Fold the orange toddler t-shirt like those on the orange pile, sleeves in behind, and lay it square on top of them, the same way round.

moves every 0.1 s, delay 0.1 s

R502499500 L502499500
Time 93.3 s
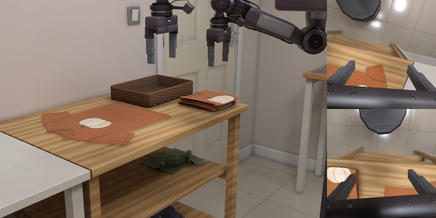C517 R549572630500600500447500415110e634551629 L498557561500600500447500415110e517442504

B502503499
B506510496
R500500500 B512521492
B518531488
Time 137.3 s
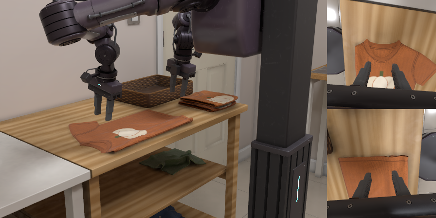C517 R510605648489599510575515436043e584529669 L447605575489599510425485564043e442521497

R488497511497500496500e481488503 L488497511496500496500e493490522
R488498510497500497500e481488502 L489497511497500497503e494489521
R490498509497500497500e483489502 L490498509497500497500e496490519
R491499508497500497500e485492501 L491499508498500498500e498495517
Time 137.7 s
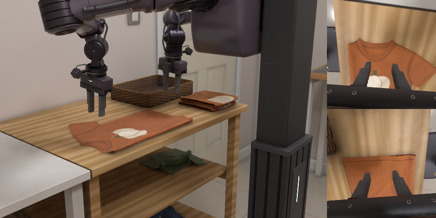C517 R504604653495600505576507435046e577524671 L442604579495600505424493565043e439516505

R494499506e489495500 L494499505499500499500e499496512
L498499501499500499500
hold
hold
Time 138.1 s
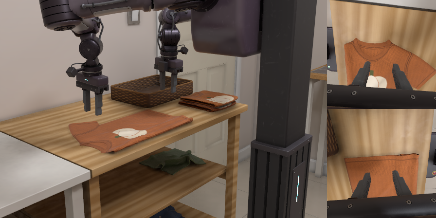C517 R503604654496600503576505435046e575523671 L440604581496600503424495565046e439515508

hold
L501500500
hold
hold
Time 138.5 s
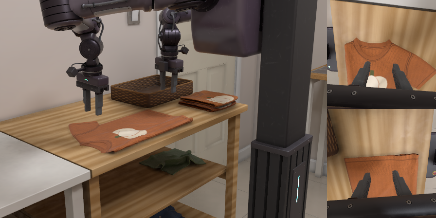C517 R503604654496600503576505435046e575523671 L440604581496600503424495565046e439515508

hold
R498502501 L499502501
R495506504e491497499 L496506504e499498509
R493509506499500499500e487494500 L493509506e500497514
R492511507e485493499 L492510508500500499500e499498515
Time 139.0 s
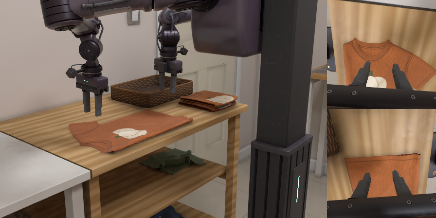C517 R501606655496600503576505435046e572521671 L438606582496600503424495565046e438514511

R491512507499500499500e484494498 L491512508499500499500e500503516
R491513508e482496497 L491513509499500499500
R492515508499500499500e481497496 L492516508499500499500
R492516507e482501495 L492516507
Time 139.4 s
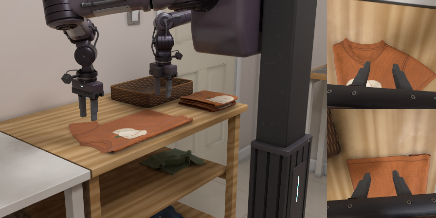C517 R496612659498600502576502435046e566519670 L434612586498600501424498565046e439516517

R492517506499500499500 L494517506499500499500
R494517505 L495517506
R495517504 L495516505
R497516503500500500500 L496516503500500500500
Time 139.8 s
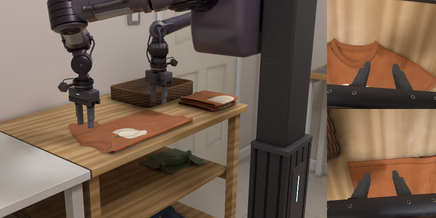C517 R493620662500600500576500435046e560522667 L431620589500600500424500565046e440520523

R498515503 L497515503
R498514502 L498514502
R499513502 L499513501500500500500
R500512501 L500511501
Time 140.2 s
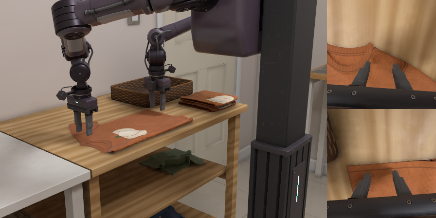C517 R491627663500600500576500435046e558525665 L429627590500600500424500565046e441523526

R500509500 L500509500
R500506500 L500507500
R501503499 L501504500
R501501499
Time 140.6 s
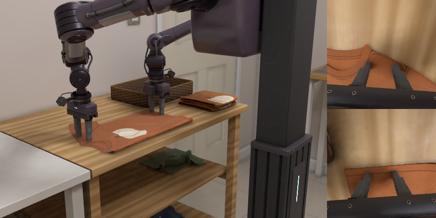C517 R491631664500600500576500435046e557527664 L429631591500600500424500565046e442525527

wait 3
R501500499
R501501499 L501501499
hold
R501502499
hold
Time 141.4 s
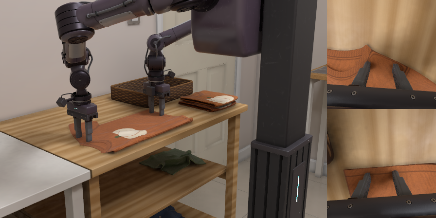C517 R491631664500600500576500435046e557527664 L429631591500600500424500565046e442525528

L501502499
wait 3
R501502499500500500489 L501502499500500500489
hold
R501501499
L501501499
